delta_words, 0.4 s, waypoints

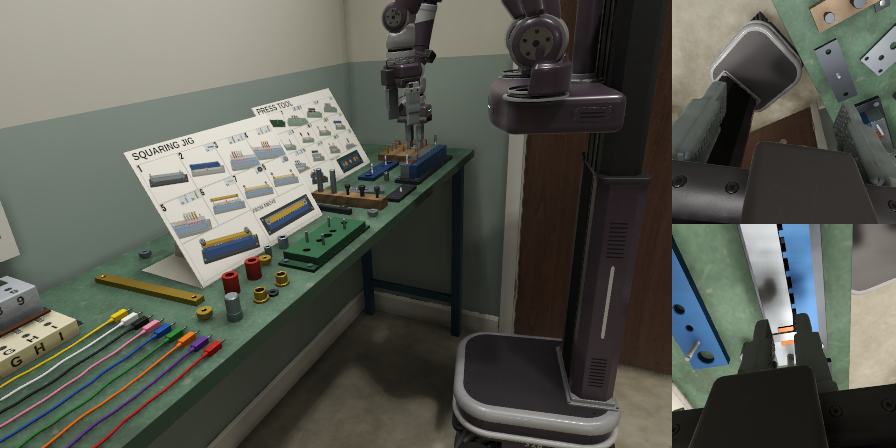R 219 343 1469, 0 100 0, 86 0 -51, 21. L 146 201 1167, 1 100 0, -34 0 94, 94. Base. Camera 1263, -3 37 93, 100 8 0

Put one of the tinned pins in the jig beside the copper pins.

R right 1 down 29 tipaway 0 close 11 L right 0 tipaway 0 B500500500
